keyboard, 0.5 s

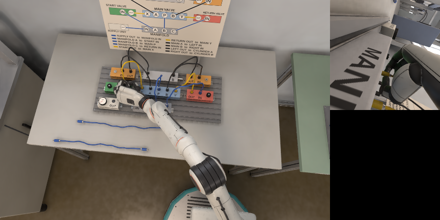R -211 1166 561, -17 35 92, -99 -5 -16, 0, tips 23 56 150, 26 81 156, 9 64 89, -14 60 80, -31 59 73. Base. Camera 1230, 0 95 32, 100 0 0

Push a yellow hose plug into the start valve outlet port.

> r2 w1 thumb 0 -1 1 ring 0 1 -1
